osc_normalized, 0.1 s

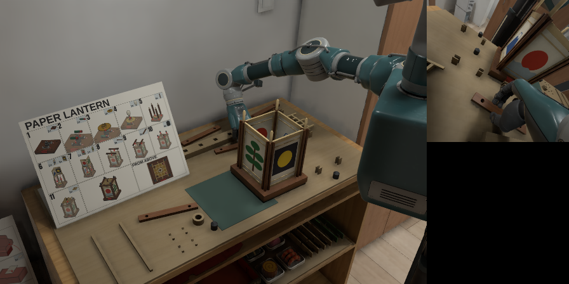R 534 -322 27, 0 0 -100, -78 63 0, 15, tips 15 30 124, 23 59 125, 6 59 125, -10 40 63, -21 40 57. Base. Camera 50 780 881, 39 -71 -58, -88 -48 0

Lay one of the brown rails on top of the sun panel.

[-0.016, 0.009, 0.112, 0.002, -0.005, 0.014, 1.00, 0.000, 0.000, 0.000, 0.000, 0.000, 0.000, 0.000, 0.000, 0.000, 0.000, 0.000, 0.000, 0.000, -0.001, -0.008, 0.000, 0.000, 0.000]
